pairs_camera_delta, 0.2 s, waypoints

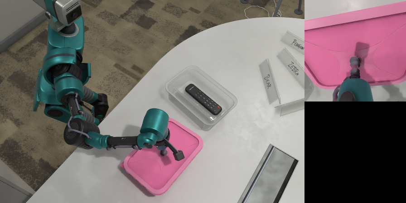R 40 176 922, 17 62 76, -60 68 -42, 0. Camera 950, -1 -52 -85

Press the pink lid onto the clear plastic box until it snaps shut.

position x=+0 y=+0 z=+0 rotation rx=+0.0 ry=+0.1 rz=+0.0
